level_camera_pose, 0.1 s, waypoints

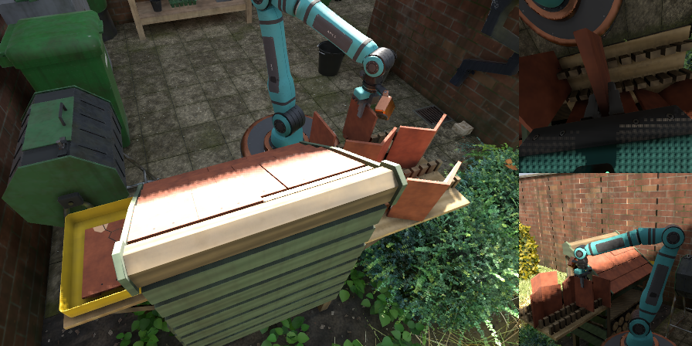R 420 756 987, 0 100 1, 94 0 35, 11. Base. Camera 1630, 0 75 66, 100 0 0
R605689497500600501594500535011 B500500500

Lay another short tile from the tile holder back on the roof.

R601675494501600500594500535000
